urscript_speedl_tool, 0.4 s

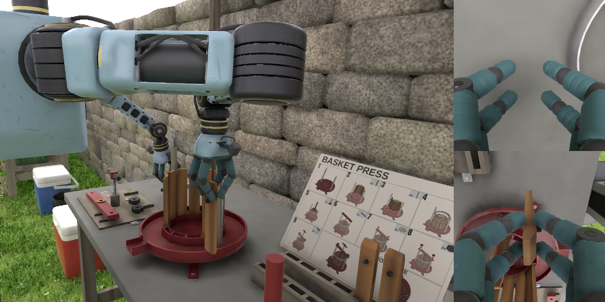R -27 259 726, -1 100 -1, -82 -2 -57, 6, tips 19 -11 131, 19 12 131, -19 13 131, -19 -12 131. L -230 429 1351, 16 97 20, 62 -26 74, 26, tips 19 21 131, 19 -21 131, -19 -21 131, -19 21 131. Base. Camera 493, 1 22 98, 100 -3 0

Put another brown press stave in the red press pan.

speedl(in_tool([-0.281, 0.009, 0.000, -0.03, 0.00, 0.00]), a=5) # right
rq_move(255) # right
set_thumb([0.000, 0.000, 0.000]) # right
set_index([0.000, 0.000, 0.000]) # right
set_middle([0.000, 0.000, 0.000]) # right
set_ring([0.000, 0.000, 0.000]) # right
speedl(in_tool([0.001, 0.000, 0.001, 0.00, 0.00, 0.00]), a=5) # left
rq_move(196) # left
set_thumb([0.000, 0.000, 0.000]) # left
set_index([0.000, 0.000, 0.000]) # left
set_middle([0.000, 0.000, 0.000]) # left
set_ring([0.000, 0.000, 0.000]) # left
set_base([0.000, 0.000, 0.000])
